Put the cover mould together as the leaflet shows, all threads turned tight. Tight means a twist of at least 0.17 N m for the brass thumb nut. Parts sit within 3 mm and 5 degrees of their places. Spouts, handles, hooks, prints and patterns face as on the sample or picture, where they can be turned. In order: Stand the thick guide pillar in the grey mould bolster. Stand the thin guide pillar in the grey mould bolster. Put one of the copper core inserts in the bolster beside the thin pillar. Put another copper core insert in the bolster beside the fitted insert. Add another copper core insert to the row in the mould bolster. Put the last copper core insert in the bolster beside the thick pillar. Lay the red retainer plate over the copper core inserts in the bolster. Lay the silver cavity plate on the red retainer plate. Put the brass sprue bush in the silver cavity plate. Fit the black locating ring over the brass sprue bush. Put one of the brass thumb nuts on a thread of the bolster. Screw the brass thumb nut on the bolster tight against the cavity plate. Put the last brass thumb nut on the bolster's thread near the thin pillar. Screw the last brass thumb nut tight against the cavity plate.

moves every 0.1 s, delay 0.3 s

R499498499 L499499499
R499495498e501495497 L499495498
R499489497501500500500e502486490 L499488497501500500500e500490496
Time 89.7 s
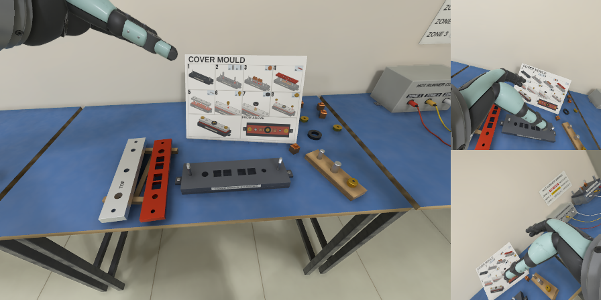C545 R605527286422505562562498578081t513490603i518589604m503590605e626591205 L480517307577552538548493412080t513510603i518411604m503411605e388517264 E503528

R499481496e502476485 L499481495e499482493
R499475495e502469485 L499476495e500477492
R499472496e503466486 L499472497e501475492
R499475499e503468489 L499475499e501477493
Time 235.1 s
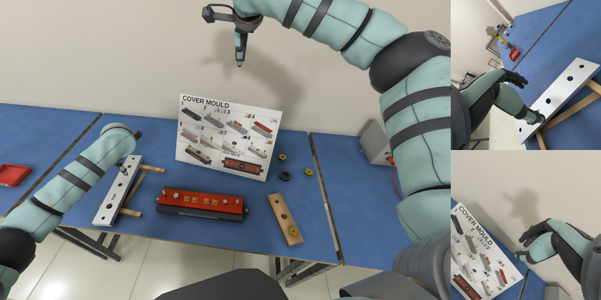C549 R510555380500600504511496599018t512524605i520555606m505555606e571532321 L408632339498600500599502486070t513502605i520419605m505419605e405593266 E484545

L501504499
hold
L500498499
hold
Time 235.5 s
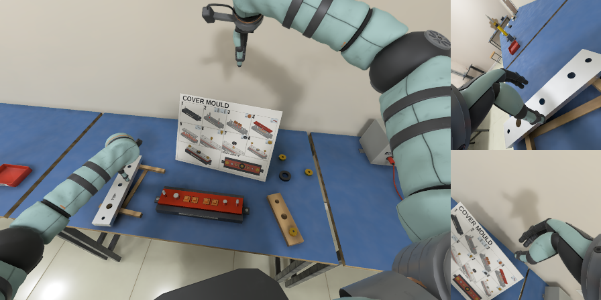C549 R510555380500600504511496599018t512524605i520555606m505555606e572532321 L404643339498600499600502495070t513502605i520419605m505419605e407595266 E484545

L500501498
L500506499501501500500e500497501
L499512500e501498502
L499517500e504501503
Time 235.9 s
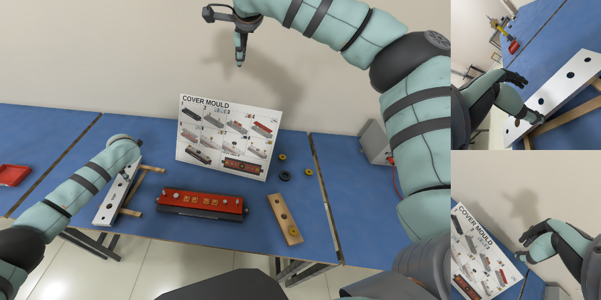C549 R510555380500600504511496599018t512524605i520555606m505555606e571532321 L404644339497600499600503495070t513502605i520419605m505419605e407595266 E484545

L500519499e506503502
L500515499
L500509499501500500500
hold
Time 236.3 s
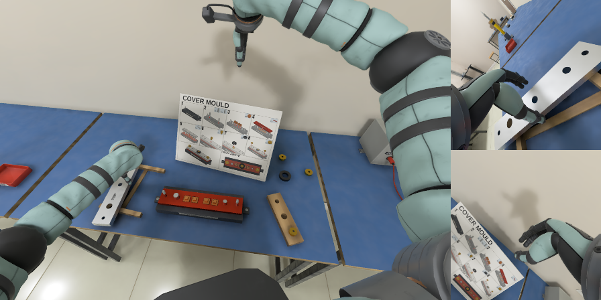C549 R510555380500600504511496599018t512524605i520555606m505555606e571532321 L404651340497600500600503494070t513502605i520419605m505419605e408595267 E484545

L500499498
hold
Lt500495500i500505500m500505500
hold
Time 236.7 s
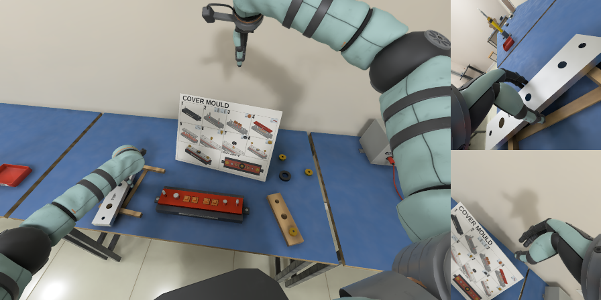C549 R510555380500600504511496599018t512524605i520555606m505555606e571532321 L404655340497600501600503494070t513502605i520419605m505419605e409596267 E484545

Lt500495500
Lt499496500i500504500m500505500
Lt499496500i500505500m500505500
Lt500496500m500505500
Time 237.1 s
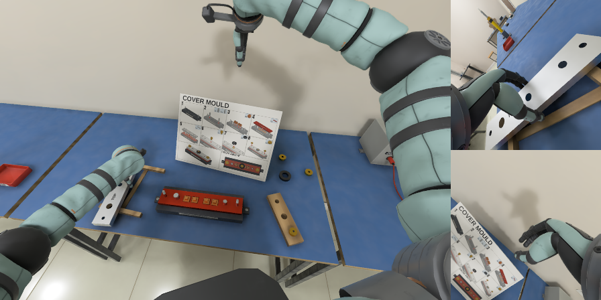C549 R510555380500600504511496599018t512524605i520555606m505555606e571532321 L404655340497600501600503494062t513498605i520424605m505423605e409596267 E484545

Lt500501500i500505500m500502500
Lt500492500i500504500m500504499
Lt501480499i499508500m500509499
Lt502470495i499513499m500513497
L501496499
L500492499t502471495i499515499m500515497
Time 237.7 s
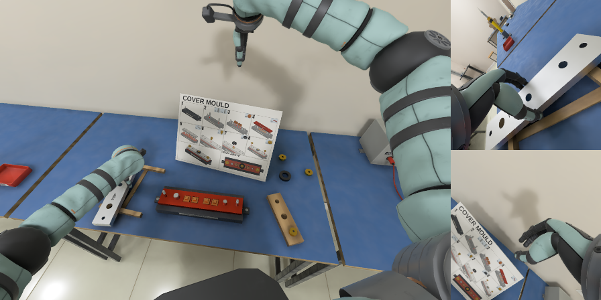C549 R510555380500600504511496599018t512524605i520555606m505555606e572532321 L404655340497600501600503495055t513495605i520428605m505428605e409596267 E484545

L500485499t501472495
L500479499
L501478498
L501476498
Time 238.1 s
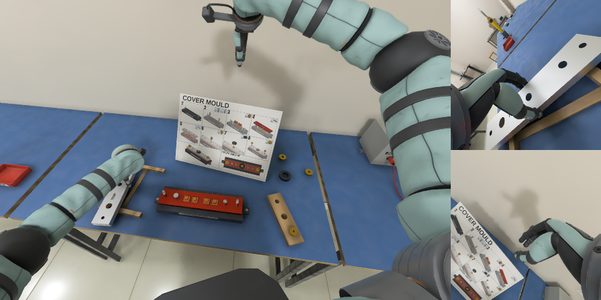C549 R510555380500600504511496599018t512524605i520555606m505555606e572532321 L404654339498600501600502495052t513493605i520428605m506428605e409596266 E484545

L501481498
L500490499
hold
hold
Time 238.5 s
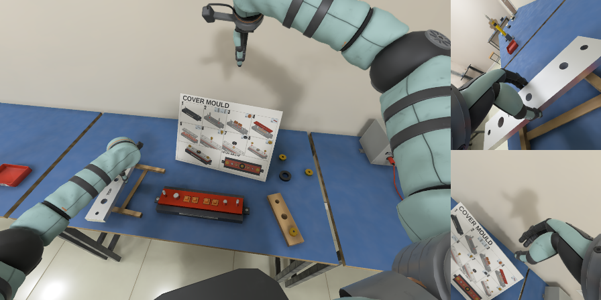C549 R510555380500600504511496599018t512524605i520555606m505555606e572532321 L404646339498600501600503494052t512493605i520428606m506428605e407595266 E484545

hold
L503489498500501500500
L507482497500503500500
L515479495500508500500e496497498
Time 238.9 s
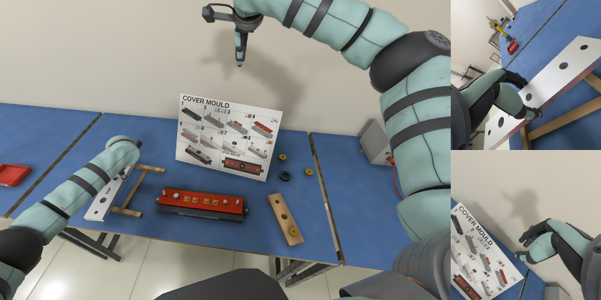C549 R510555380500600504511496599018t512524605i520555606m505555606e572532321 L404645339498600501600503494052t512493605i520428606m506428605e407594266 E484545

L524478493500513500500e495499497
L530481492500516500500e496501496
L531486492500518500500e497502497
L531489493500519500500t503472495e497501497
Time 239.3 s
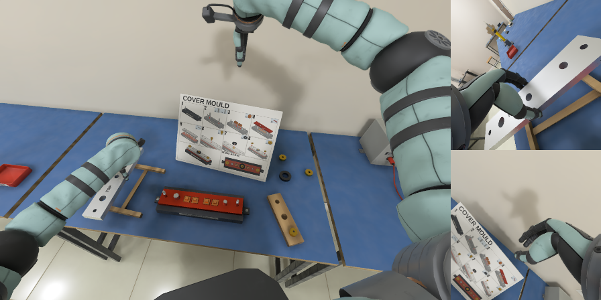C549 R510555380500600504511496599018t512524605i520555606m505555606e572532321 L409639338498600501599503485052t512493605i520428606m506428605e405595265 E484545

L531492493500519499500e498500498
L531493493500518499500e498500499
L530494492500518499500e499499500
L529495492500518500500e498498500
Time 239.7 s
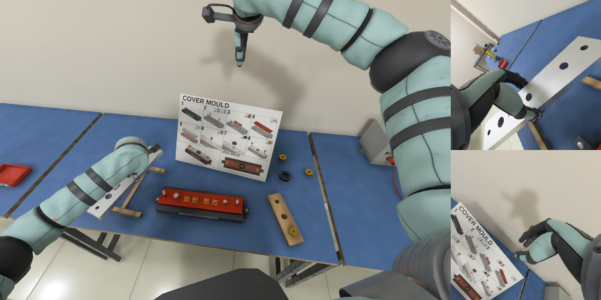C549 R510555380500600504511496599018t512524605i520555606m505555606e572532321 L422635336498600502591503459052t513493605i520428606m506428605e403596262 E484545

L529494493500519500500
L529495493500519499500
L529496493500518499500
L529496493500518499500
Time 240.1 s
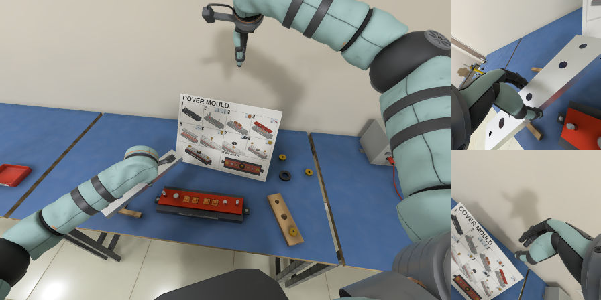C549 R510555380500600504511496599018t512524605i520555606m505555606e572532321 L436634333499600502576503435052t514493605i520428606m506428605e403596262 E484545

L529496493500518499500
L529497492500519499500
L529497492501519499500e501495505
L529497493501518500500e502495506
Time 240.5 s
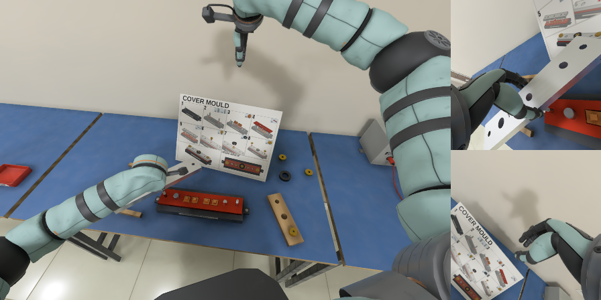C549 R510555380500600504511496599018t512524605i520555606m505555606e572532321 L447634331500600503557502418052t514493605i520428606m506428605e403595262 E484545

L530497493500518500500e505496507
L530498493500518499500e505497507
L530499492500518499500e506497507
L531501492500518499500e508498507
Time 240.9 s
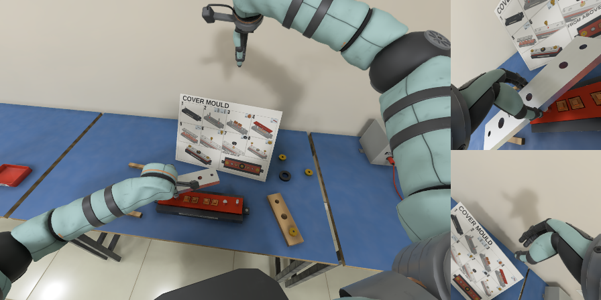C549 R510555380500600504511496599018t512524605i520555606m505555606e572532321 L462634328501600503528503404052t514493605i520428606m506429605e404594264 E484545

L530502493500517499500t500472494m499514497e509498506
L522504494500513499500e507500504
L513505496500508500500e504501502
L505502497e502500501
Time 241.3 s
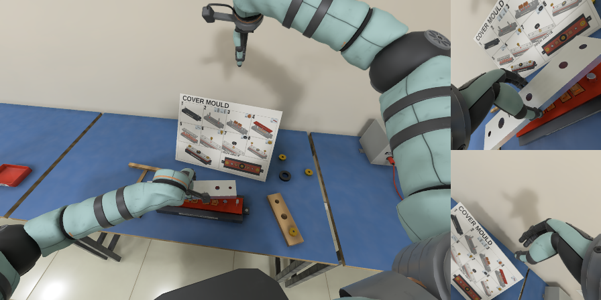C549 R510555380500600504511496599018t512524605i520555606m505555606e571532321 L476636325502600502500502400052t514493605i520428606m506429605e407593267 E484545

Le500499501
hold
hold
L499498499501501497500
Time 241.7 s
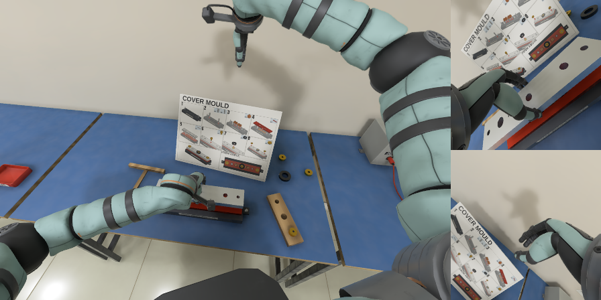C549 R510555380500600504511496599018t512524605i520555606m505555606e571532321 L481639324502600502490502401052t512493604i520429606m505428605e409594268 E484545

L499500499501501496500
L499501499500500497500
L499502499
L499503499
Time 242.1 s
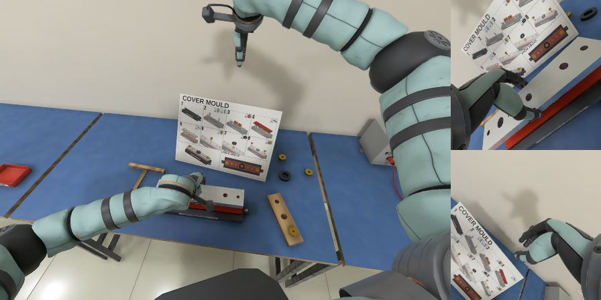C549 R510555380500600504511496599018t512524605i520555606m505555606e571532321 L481639324504600503489503401052t512493604i520429606m505428605e408594267 E484545

L500503498
L500500498
hold
Lt503472495i499514498
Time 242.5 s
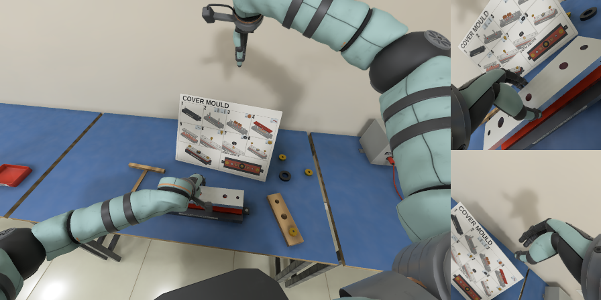C549 R510555380500600504511496599018t512524605i520555606m505555606e571532321 L481642325507600502489503401052t512493604i520429606m505428605e408595266 E484545

hold
hold
L500499499
L500503499
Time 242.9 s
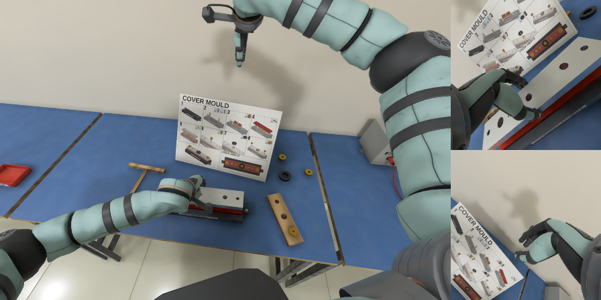C549 R510555380500600504511496599018t512524605i520555606m505555606e571532321 L481643324507600502489503401052t512494604i520429605m505428605e408596266 E484545

L500505499
L500505499501500501500
L500506498
L500506498500500500500
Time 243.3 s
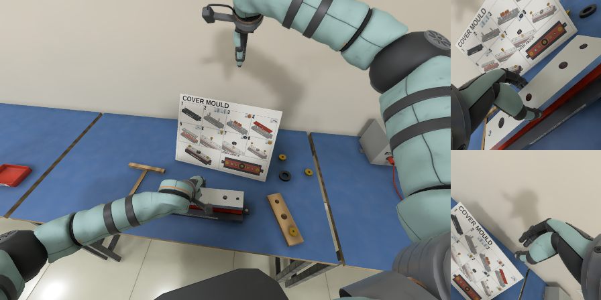C549 R510555380500600504511496599018t512524605i520555606m505555606e571532321 L481644325507600502489503401052t513494604i520429605m505429605e408597265 E484545

L500504499
L500502499
hold
hold
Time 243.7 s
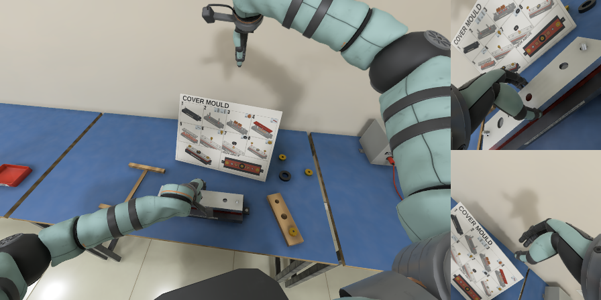C549 R510555380500600504511496599018t512524605i520555606m505555606e571532321 L481649324506600503489503401052t513494604i520429605m505429605e409598265 E484545

hold
L500497499
L500498498t501478497i499510499m499510498
Lt500493500i500503500m500504500
L500497498t500501500i500499500m500499500
Lt500501500i500499500
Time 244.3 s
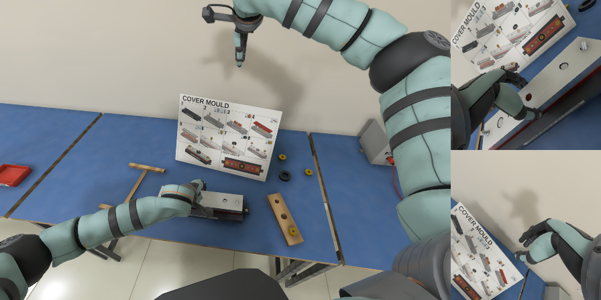C549 R510555380500600504511496599018t512524605i520555606m505555606e571532321 L481649325506600503489503401052t513494604i520429605m505428605e410599264 E484545

L500498499t500502500i500499500m500499500
Lt500502500i500498500m500498500
Lt501506500i500495500m500495500
Lt500507500i500492500m500491500
Lt500505500i500495500m500494500
Lt500502500m500498500
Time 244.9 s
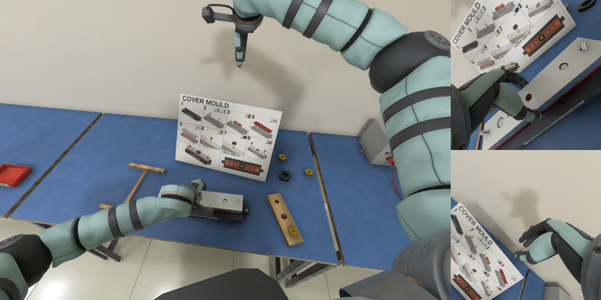C549 R510555380500600504511496599018t512524605i520555606m505555606e571532321 L481649325506600503489504401058t512497604i520426605m505426605e410599265 E484545

R500499498t500498500i500502500m500502500 L500497499t500499500
R503502493500497500500t500493500i500508500m500508500 L500492499
R506506488500493500500t500491500i500510500m500510500 L498484499e496492505
R510511482500488500500 L494474498e491486506
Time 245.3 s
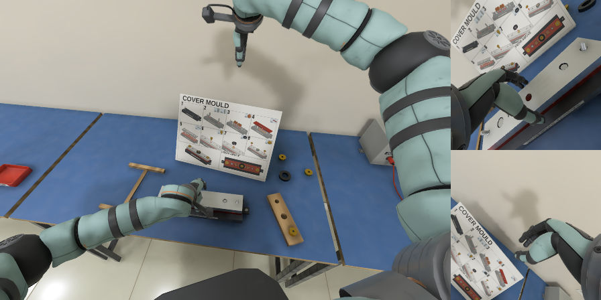C549 R510555380500600504511496599018t512524605i520555606m505555606e571532321 L481649325506600503489504401071t512503604i520419605m505419606e410599265 E484545

R513514477500484500500 L489466498
R514516475500483500500 L480462498
R513516475499482500500 L469462498
R512515476499481500500 L460468498
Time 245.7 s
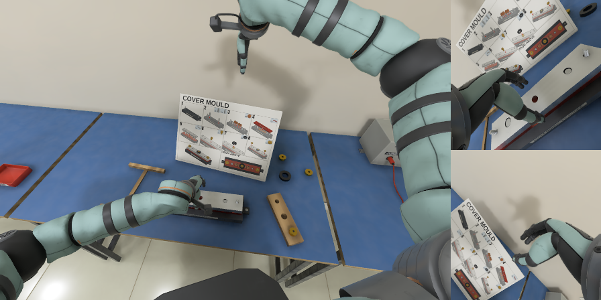C549 R512558377500600504503496600033t512517605i520562606m505563606e579535320 L480644324506600503489504401070t513502604i520419605m505419606e407595266 E484545

R511515477499481500500 L453475499
R511515478499481501500 L450482499
R511514478500482501500 L450487498
R511514479500482500500 L450491497
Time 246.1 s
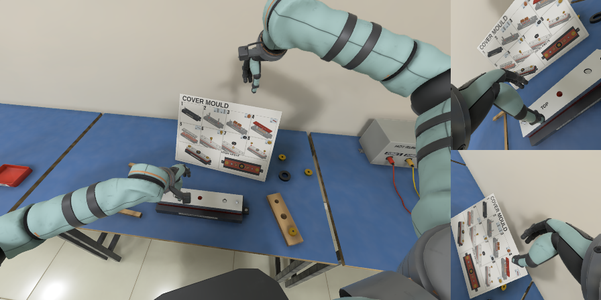C549 R518566366499600504473496596038t512515605i520565606m505565606e593541314 L466627324506600503489504401069t513502604i520419605m505419606e395586263 E484545

R512514480499481500500 L449494497e474478471
R511513480499481500500 L448496498
R510512480500482500500 L448498498
R511513481500482500500 L448499498
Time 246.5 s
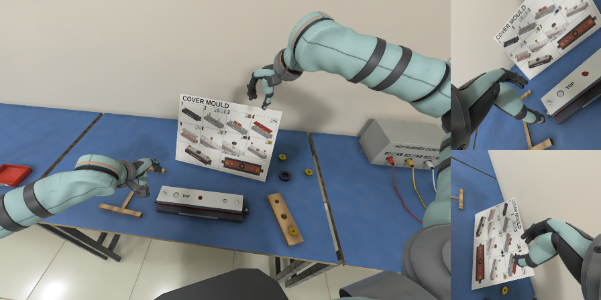C549 R524574357497600504447495584038t512515605i520565606m505565606e605546307 L444621323506600503489504401069t513502604i520419605m505419606e381577251 E484545

R511513481499481500500 L449499498
R510513481499481500500 L454499499
R510512481500482500500 L461498499
R511512482500482500500 L471499498
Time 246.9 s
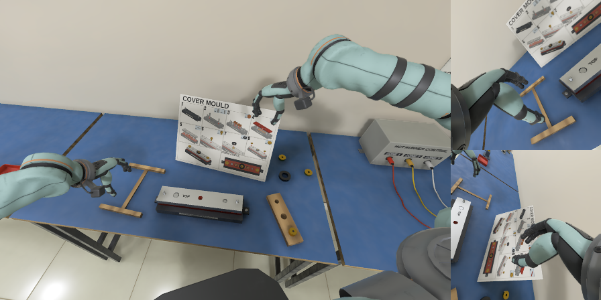C549 R529580348496600503425495566038t512515605i520565606m505565606e613547299 L421621323506600503489504401069t513502604i520419605m505419606e372569239 E484545

R511513482500481500500 L482499498
R511513481500481500500 L492498499
R511512481499481500500
R511512481499481500500
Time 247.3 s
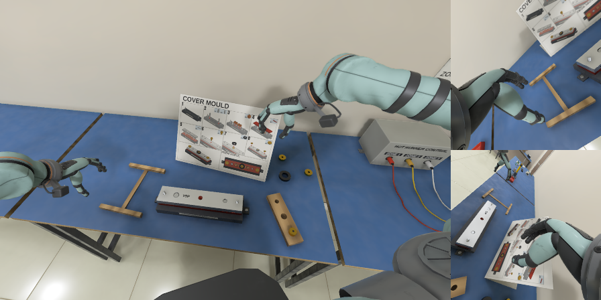C549 R533586341496600502411495545038t512515605i520565606m505565606e618548292 L405621323506600503489504401069t513502604i520419605m505419606e369563231 E484545

R511513481500482500500
R511513481500482500500
R511513480500481500500
R511514480500481500500 L500499499
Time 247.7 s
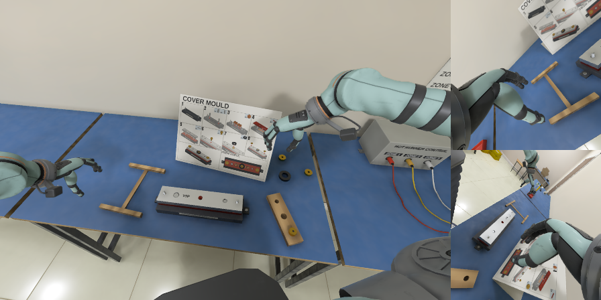C549 R538593332495600500401495514038t512515605i520565606m505565606e621549287 L401621322506600503489504401069t513502604i520419605m505419606e369563231 E484545

R511516480500481500500
R511517479500482500500
R512518479500482500500
R513521478500481500500
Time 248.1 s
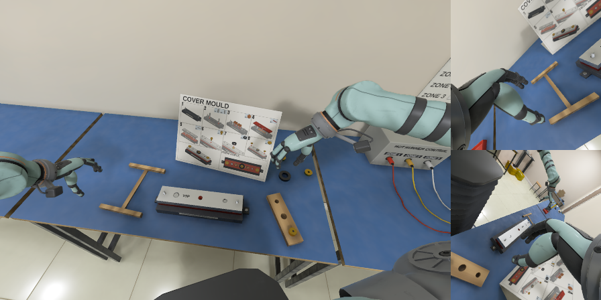C549 R542599325495600499401495489038t512515605i520565606m505565606e623551284 L401621322506600503489504401069t513502604i520419605m505419606e369563231 E484545

R513524477500482499500
R512527477500482499500
R512532477500482500500
R512538478500484500500
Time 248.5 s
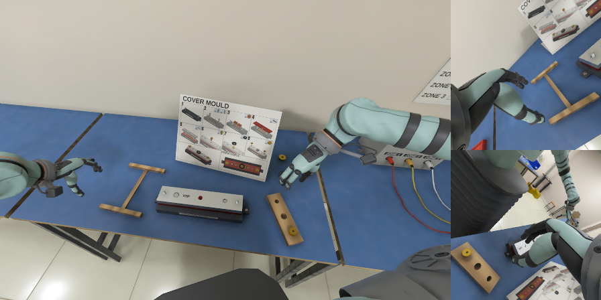C549 R548609315495600498410494457038t512515605i520565606m505565606e624554282 L401621322506600503489504401069t513502604i520419605m505419606e369563231 E484545

R511542480500486500500
R509541485500490499500
R505536490500494499500
R502527494
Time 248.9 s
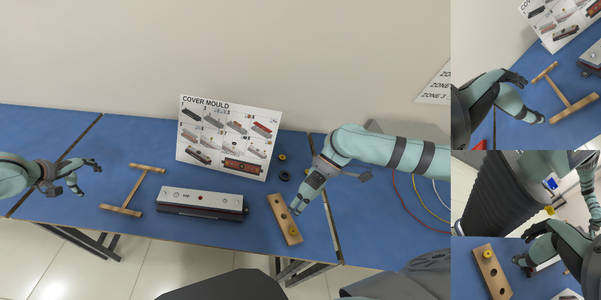C549 R554624305495600497424494435038t512515605i520565606m505565606e625562280 L401621322506600503489504401069t513502604i520419605m505419606e369563231 E484545

R501517497
R500507499
hold
hold
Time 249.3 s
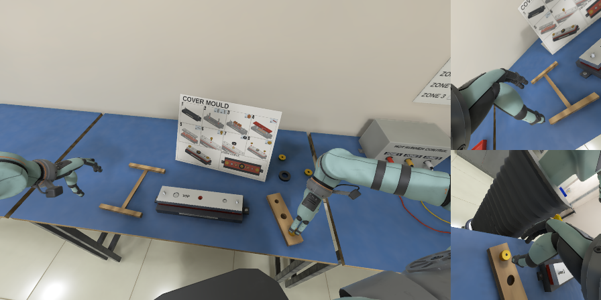C549 R556639301496600496432494427038t512515605i520565606m505565606e623573278 L401621322506600503489504401069t513502604i520419605m505419606e369563231 E484545

hold
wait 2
R500498500
hold
hold
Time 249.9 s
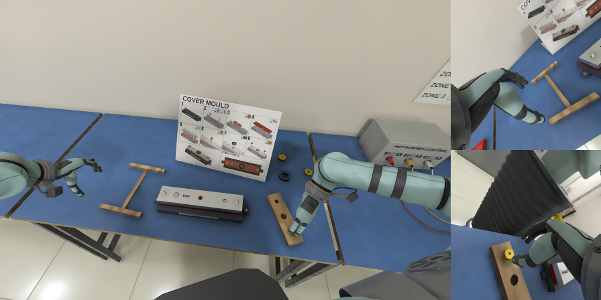C549 R556643301496600496431495427038t512515605i520565606m505565606e623574278 L401621322506600503489504401069t513502604i520419605m505419606e369563231 E484545

hold
R501505499500499500500
R501512500
R500518500
R500521499
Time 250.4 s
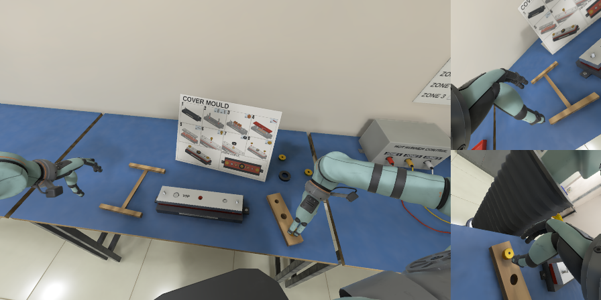C549 R556643301497600496431495427038t512515605i520565606m505565606e623574278 L401621322506600503489504401069t513502604i520419605m505419606e369563231 E484545

R500518499
R500513499501500500500
R500506498
hold
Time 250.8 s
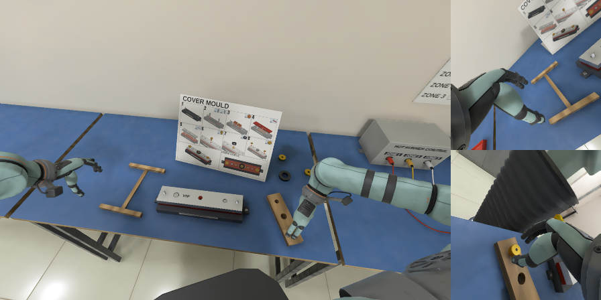C549 R557651301496600496432494427038t512515605i520565606m505565606e621580278 L401621322506600503489504401069t513502604i520419605m505419606e369563231 E484545

hold
Rt500505500i500497500m500496500
Rt500507500i500494500m500494500
Ri500494500m500494500
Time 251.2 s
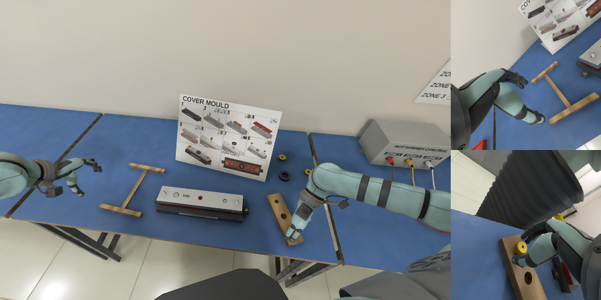C549 R557654301496600496432495427038t512515605i520565606m505565606e620583277 L401621322506600503489504401069t513502604i520419605m505419606e369563231 E484545

Rt500506500i500494500m500494500
Rt500505500i500494500m500494500
Rt500505500i500494500m500494500
Rt500500499i500494500m500499500
Rt501506498i499497499m500497498
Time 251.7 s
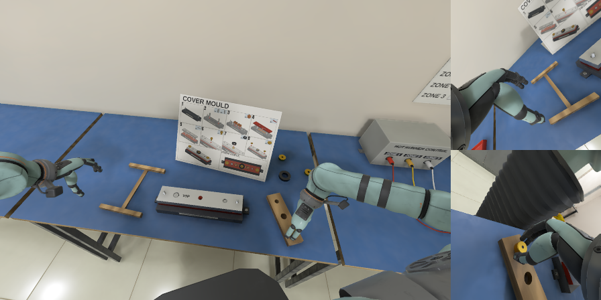C549 R557654301496600496432495427024t512521605i520558606m505558606e620582277 L401621322506600503489504401069t513502604i520419605m505419606e369563231 E484545

Rt501514496i499495498m500494497
Rt502522493i498492497m499491496
R500498499t502522493i499490497m499490496
R500494499
